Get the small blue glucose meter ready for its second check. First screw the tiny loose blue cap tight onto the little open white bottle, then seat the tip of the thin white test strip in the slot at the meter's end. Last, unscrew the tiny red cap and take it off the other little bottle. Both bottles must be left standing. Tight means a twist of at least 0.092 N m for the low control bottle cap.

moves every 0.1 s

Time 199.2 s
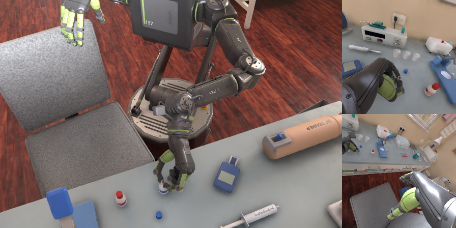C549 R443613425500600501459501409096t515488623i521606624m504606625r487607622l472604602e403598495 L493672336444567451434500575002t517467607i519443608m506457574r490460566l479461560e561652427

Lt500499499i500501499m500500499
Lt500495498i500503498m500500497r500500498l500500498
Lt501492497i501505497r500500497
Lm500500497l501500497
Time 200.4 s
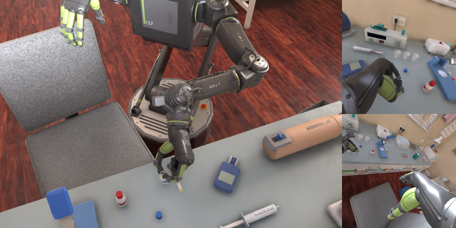C549 R443613425500600501459501409096t515488623i521606624m504606625r487607622l472604602e403599495 L492669340444567451434500575000t517465606i519445608m506457565r490460559l479460553e564650428

L497496536m500499498
L497500534r499499499l500499499
L497505525t501496498i501505497
L498509514t501495498i501506497m500499500r500499499l500499499
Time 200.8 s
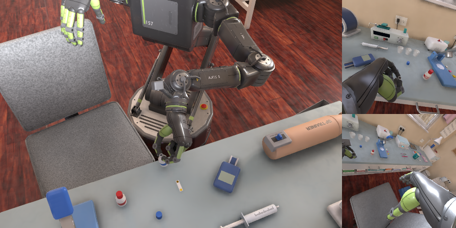C549 R443613425500600501459501409096t515488623i521606624m504606625r487607622l472604602e403599495 L491669355444567451434500575000t517465606i519445608m506456563r490459557l478459552e569651429

L499509506t501496498i501505497r500499499
Lt500498499i500503498
Lm500501502r500499501l500500501
Lr500500502l501501502
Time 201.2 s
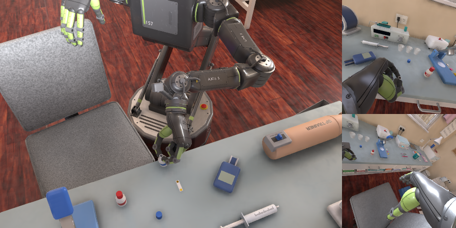C549 R443613425500600501459501409096t515488623i521606624m504606625r487607622l472604602e403599495 L491671355444567451434500575001t517466606i519445608m506456564r490458557l478458552e570653430

Lm500501503
Lr500501502
L500499501499500501500
L500500501495500506500
L499500501492500510500
